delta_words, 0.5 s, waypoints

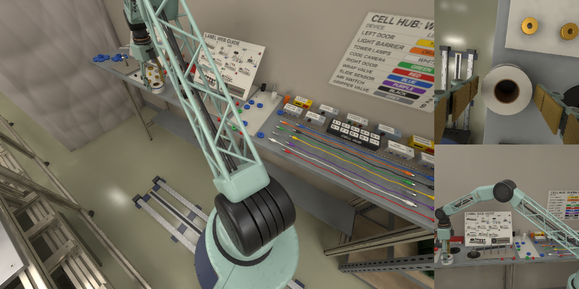R -394 564 972, 0 100 0, 58 0 81, 102. Base. Camera 612, 0 77 63, 100 0 0

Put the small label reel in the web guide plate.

R tipaway 0 close 30 B500500500
